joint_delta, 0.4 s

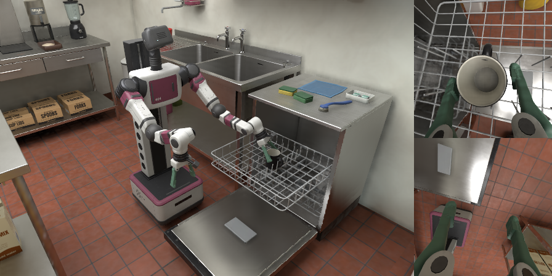R joints 52 7 63 12 -112 12, 563 -214 673, 1 1 -100, 2 -100 -1, 100. L joints 39 14 51 1 -57 26, 635 355 587, 54 19 -82, 34 -94 0, 100. Torso joints 533. Camera 1453 -784 1507, -67 54 -51, 64 77 -2

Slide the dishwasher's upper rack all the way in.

R420539473588633372460 L436484770502289490460
